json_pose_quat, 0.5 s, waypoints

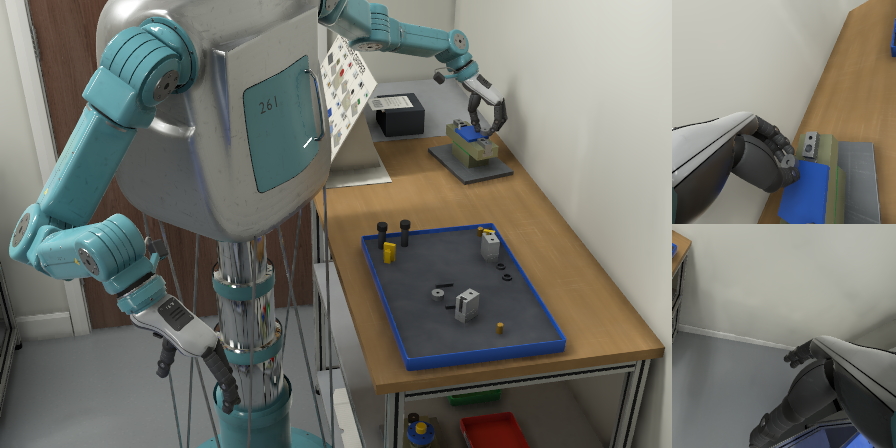R 287 -482 1094, 0 0 -100, 100 0 0, 96, tips 15 -12 123, 21 106 124, 4 106 125. L 211 741 958, 0 0 -100, -99 -14 0, 17, tips 15 -31 124, 24 -63 125, 6 -63 125. Base. Camera 910 -1150 1888, -44 73 -52, 86 51 -1
{"right": {"position": [0.287, -0.482, 1.094], "rotation": [0.000, 0.707, 0.707, 0.000], "gripper": 0.096, "thumb": [0.015, -0.012, 0.123], "index": [0.021, 0.106, 0.124], "middle": [0.004, 0.106, 0.125]}, "left": {"position": [0.211, 0.741, 0.958], "rotation": [0.000, -0.755, 0.655, -0.001], "gripper": 0.017, "thumb": [0.015, -0.031, 0.124], "index": [0.024, -0.063, 0.125], "middle": [0.006, -0.063, 0.125]}, "base": [0.000, 0.000, 0.000]}

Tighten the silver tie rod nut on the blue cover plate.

{"right": {"position": [0.287, -0.482, 1.093]}, "left": {"position": [0.211, 0.739, 0.959], "rotation": [-0.002, -0.900, 0.436, -0.001], "gripper": 0.024, "thumb": [0.015, -0.028, 0.124], "index": [0.024, -0.067, 0.125], "middle": [0.006, -0.067, 0.125]}}
